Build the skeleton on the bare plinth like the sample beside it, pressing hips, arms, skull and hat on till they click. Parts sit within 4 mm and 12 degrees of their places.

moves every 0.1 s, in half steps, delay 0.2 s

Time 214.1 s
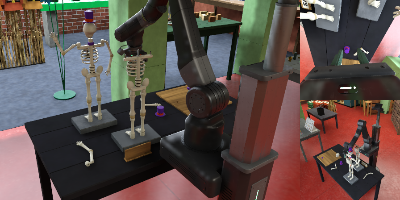C526 R483638598508599509425500566045e516522531

hold
R503496497
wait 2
R501500499
hold
B500497500
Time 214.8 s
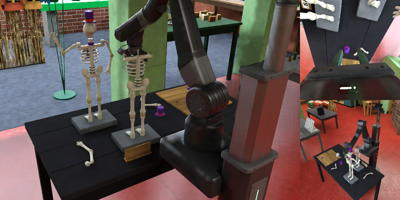C526 R483637598508599509425500566045e516521531

B500490500
B500480500
B501469500
B501459499
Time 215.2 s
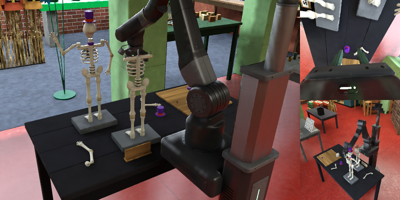C526 R484637599508599509425500566045e517521532

B501450499
B501443499
B501438499
B501435499
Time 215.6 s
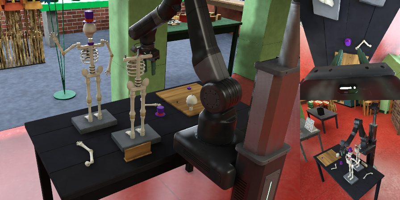C526 R497637608508599509425500566045e531521542

B501432499
B501431499
B501432499
B501436500
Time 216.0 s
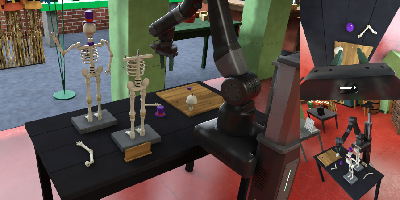C526 R524637627508599509425500566045e553521558

B501441500
B501447499
B501454499
B500463499
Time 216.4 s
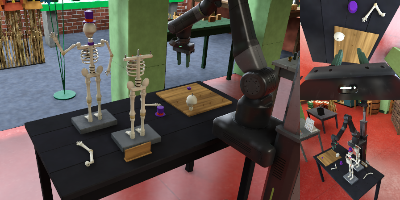C526 R546637643507599509425500566045e576521574

B500473500
B500483500
hold
hold
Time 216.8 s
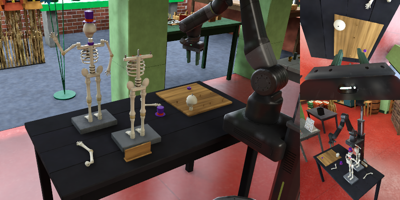C526 R559637651507599509425500566045e590521583

hold
hold
hold
R504520524503496500500
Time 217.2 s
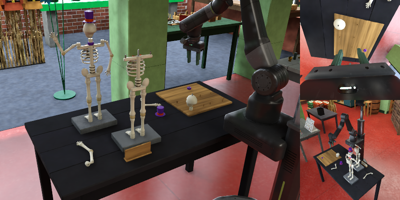C526 R558637651508599509425500566045e591521584

R506544551506490497500
R509562571507486496500
R509566576510484496500
R510568578510484496500
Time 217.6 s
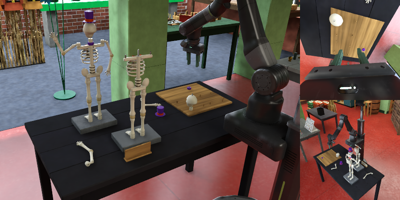C526 R559644659508599511422499563045e589524589

R510568578510484496500
R509568579510484496500
R509568579510484496500
R509568579510486496500
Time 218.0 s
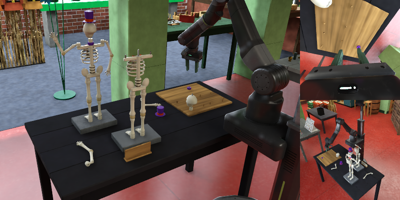C526 R561659676510598519415499553045e583535603

R509568579511486494500
R509564576511484494500
R509560571508486494500
R506548557507490496500
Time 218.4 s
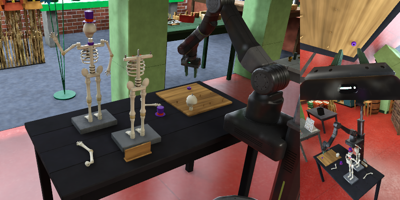C526 R563674693512596526410499543045e579549617

R504534541506492497500
R503516520
R503504506503498500500
hold
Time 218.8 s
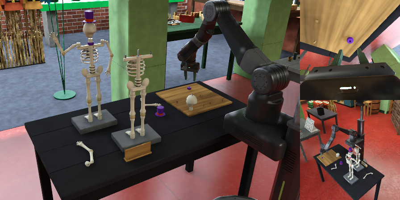C526 R564683704512594531407500537045e577561625

hold
R499498499
hold
R499510499
R499532499
R499548499
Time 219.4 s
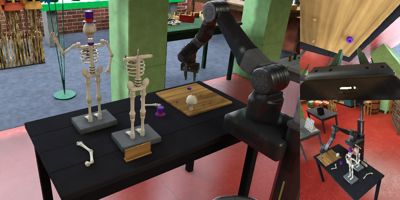C526 R564683704512594532407500536045e577562626

R499550499
R499544499500500500500
R500538497
R500526497
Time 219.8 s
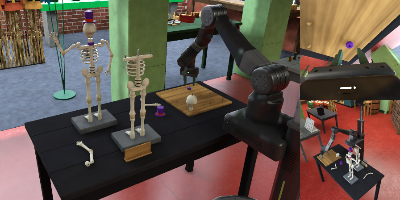C526 R563692705512594532407500536045e575568629

hold
hold
hold
R501498499500500500460
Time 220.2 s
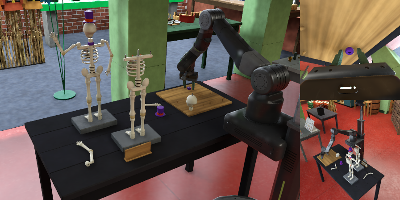C526 R563698704512594532407500536045e574572631

R501498499500500500460
R501498499500500500460
hold
R501498499500500500461
hold
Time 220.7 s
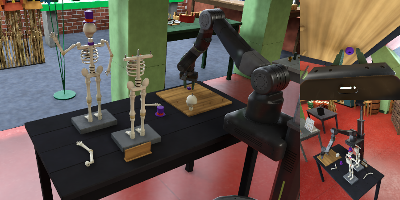C526 R563698704512594532407500536029e574572631

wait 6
R497498497
hold
hold
hold
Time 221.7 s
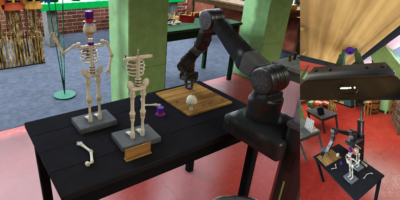C526 R563698704513594531407500536026e574572631

R504472493500498500500
R508444483497494500500
R524428459489486500500
R535430436482478499500
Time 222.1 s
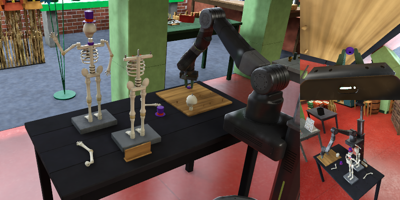C526 R563695703512594531406500535026e574570630

R537430421480472497500
R527430414480470497500
R513432411480466497500
R498434411483464497500
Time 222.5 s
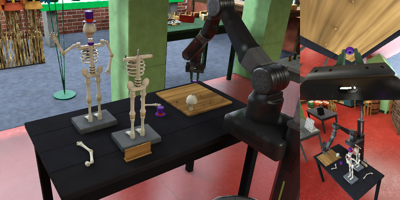C526 R570680690508597522402504518026e581554622

R483436412486462497500
R473438414489462497500
R466440412490462499500
R462440414490462499500
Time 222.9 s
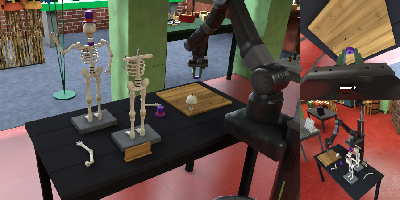C526 R568666672506599513401507491026e585539609

R459442417493462499500
R457442418493462499500
R457442415493462499500
R457442415493460499500
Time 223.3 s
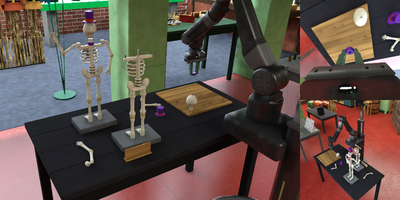C526 R560654654504599509407507464026e586528594

R459444417494460500500
R457444418493462501500
R457442418493462501500
R459442417493462501500
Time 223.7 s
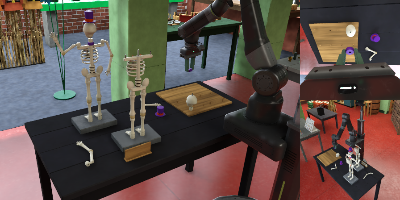C526 R552643638503600506420506441026e589521580

R459442417493462501500
R457442418493462501500
R457442418494462503500
R457442418494462503500
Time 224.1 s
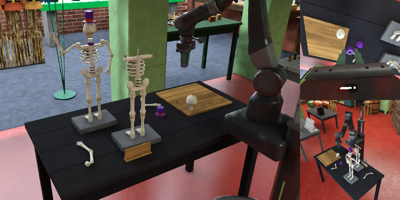C526 R543631621501600502439502420026e594515567

R459442417494462503500
R459444417494460503500
R457444418496460504500
R459444419496462504500
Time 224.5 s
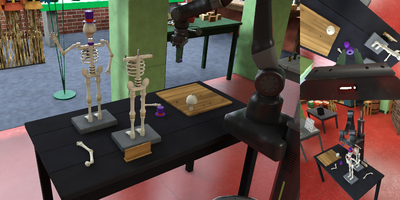C526 R532617600499600498468498405026e600513558

R459442419494462503500
R457442418496462504500
R456444419494462506500
R455444418496462507500
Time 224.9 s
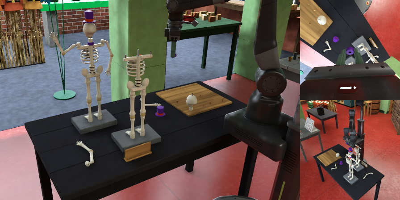C526 R523605583498600495497495400026e603511553

R449444421494462508500
R442444422494464511500
R431448428494466517500
R421452435496470521500
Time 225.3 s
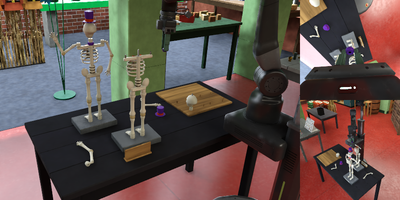C526 R512593566494599491525493403026e603511549

R409460449496476527500
R405472465496484530500
R422490479496490527500
R448504487497494520500
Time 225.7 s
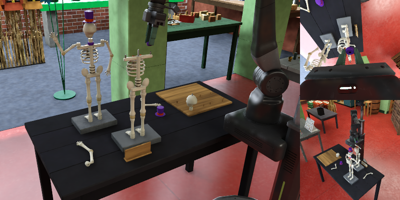C526 R494583552480597486545496411026e597513547

R477508494
hold
hold
hold
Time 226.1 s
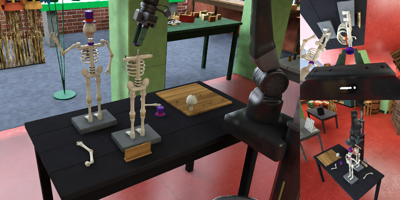C526 R484584550471594483549500413026e592514546

R501498501
hold
R504504501
R507512501500498500500
R507516501
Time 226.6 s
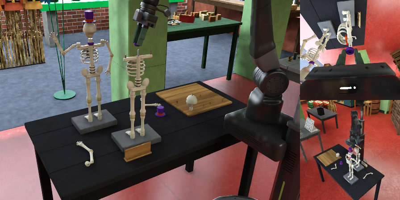C526 R484584550470594483549500413026e592514546

R506518500
R504518501
R503520500
R501524501
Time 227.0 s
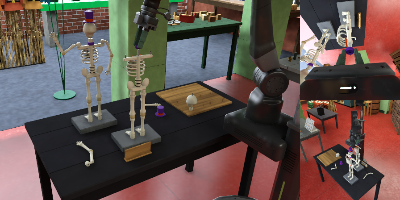C526 R485587550471594483549500413026e592514546

R503530500
R503526500
hold
R501502501
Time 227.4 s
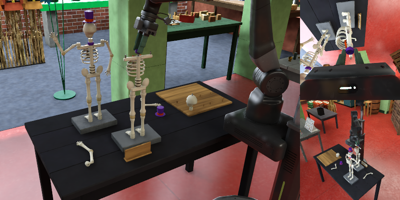C526 R485593550471594483549500413026e591514546

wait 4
R503498503
R504498504
hold
hold
R503498503500500500515
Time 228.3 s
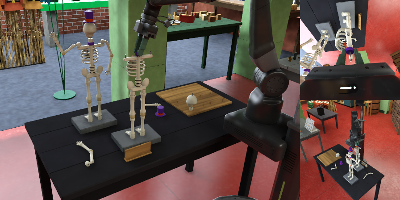C526 R485595550471594483550500413026e591515546

hold
hold
hold
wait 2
R503500500
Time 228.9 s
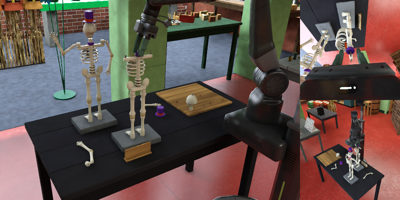C526 R485594550471594483550500413041e591515546

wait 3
R516468510499500501500
R527444524497496503500
R540454554492486503500
R543486579484476504500
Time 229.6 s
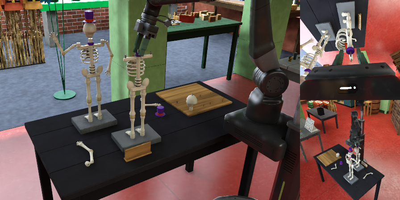C526 R486593551471594483550500413041e592514547

R544508595482472504500
R543520596483472503500
R536536592487474499500
R528554588492474497500
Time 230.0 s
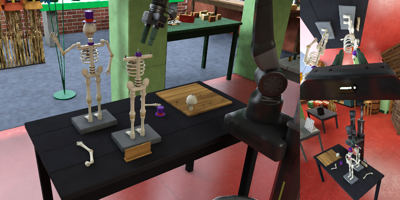C526 R494588566471591470562493422041e597513553

R521572581497476494500
R516582575500478492497
R511588568503480489497
R507592564506482489500
